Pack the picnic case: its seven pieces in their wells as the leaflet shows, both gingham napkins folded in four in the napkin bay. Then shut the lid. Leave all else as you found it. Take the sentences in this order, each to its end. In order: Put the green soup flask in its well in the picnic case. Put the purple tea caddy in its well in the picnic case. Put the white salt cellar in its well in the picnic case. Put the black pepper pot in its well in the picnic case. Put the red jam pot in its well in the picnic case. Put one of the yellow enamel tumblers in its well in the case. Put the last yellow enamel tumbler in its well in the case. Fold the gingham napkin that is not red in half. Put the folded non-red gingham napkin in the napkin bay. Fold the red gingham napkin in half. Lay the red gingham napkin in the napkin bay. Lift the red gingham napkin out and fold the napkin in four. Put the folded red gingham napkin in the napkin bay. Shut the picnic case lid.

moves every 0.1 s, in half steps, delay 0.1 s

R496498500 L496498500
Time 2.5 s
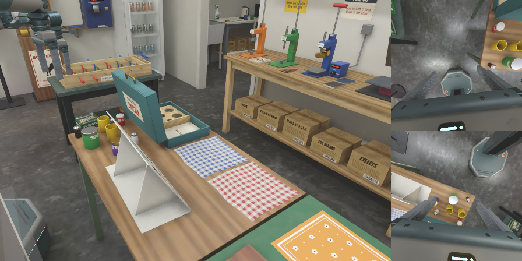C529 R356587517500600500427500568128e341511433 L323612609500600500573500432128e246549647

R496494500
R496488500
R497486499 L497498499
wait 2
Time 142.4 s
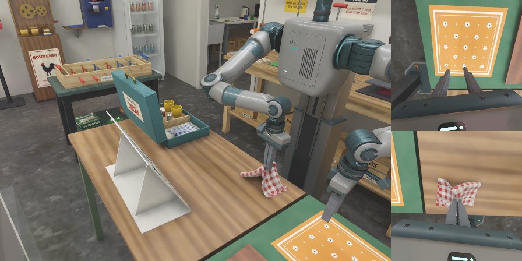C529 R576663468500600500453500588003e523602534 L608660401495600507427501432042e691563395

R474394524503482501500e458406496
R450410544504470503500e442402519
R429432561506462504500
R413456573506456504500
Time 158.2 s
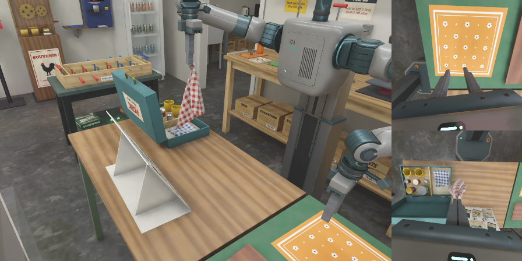C529 R497577528500600501544500410001e494529611 L608660401495600507427501432042e691562394

R561520387497522499500e504490383
R560518389497520499500
R551516407497518499500
R540512430498514501500
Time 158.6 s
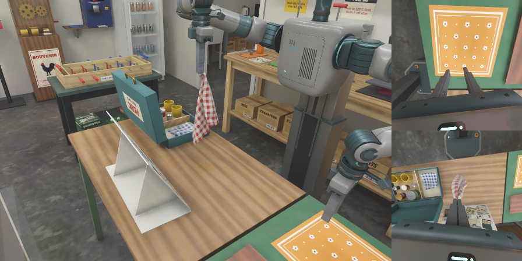C529 R508580507500600501532500405001e494526590 L608660401495600507427501432042e691562395

R524508462
R511502486
hold
hold
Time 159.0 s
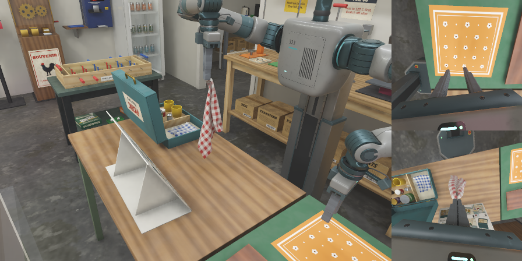C529 R513582498500600500526500403001e496526581 L608660401495600507427501432042e691562395

hold
hold
hold
hold
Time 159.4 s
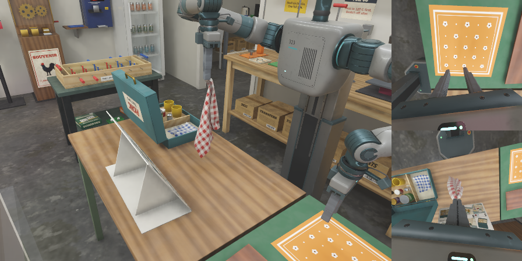C529 R513582498500600500526500403001e496526580 L608660401495600507427501432042e691562395

hold
hold
hold
hold
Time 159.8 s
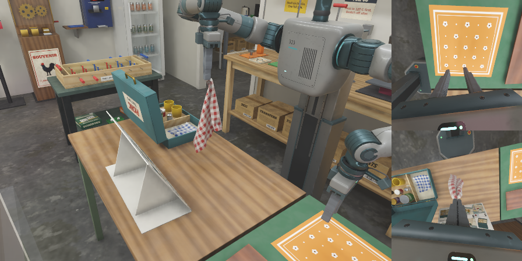C529 R513582498500600500526500403001e496526580 L608660401495600507427501432042e691562395

hold
hold
hold
hold
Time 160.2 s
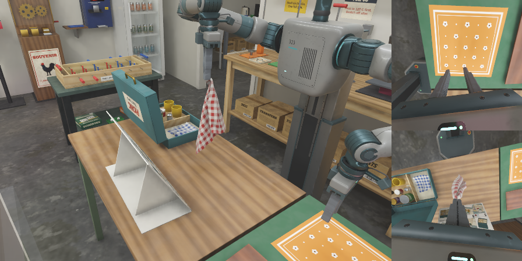C529 R513582498500600500526500403001e496526580 L608660401495600507427501432042e691562395

hold
hold
hold
hold
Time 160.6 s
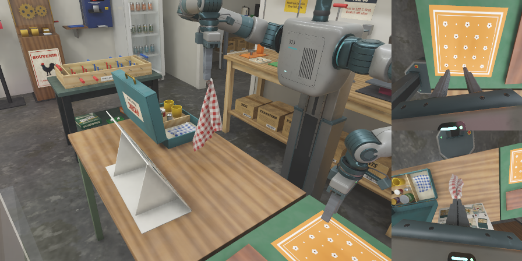C529 R513582498500600500526500403001e496526580 L608660401495600507427501432042e691562395

hold
hold
hold
hold
